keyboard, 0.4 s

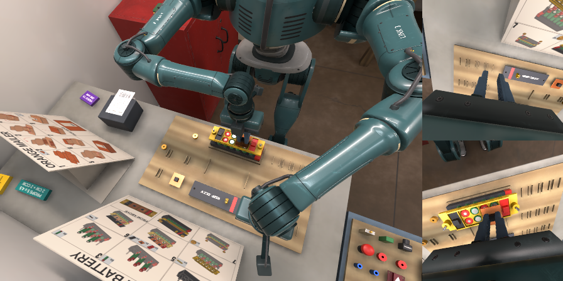R 34 591 290, 6 99 -13, 92 -11 -38, 13. L 57 559 43, -1 100 0, -92 0 39, 22. Base. Camera 701, -10 89 44, 99 11 0

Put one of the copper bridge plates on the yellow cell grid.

R> d1 f6 w1 x13
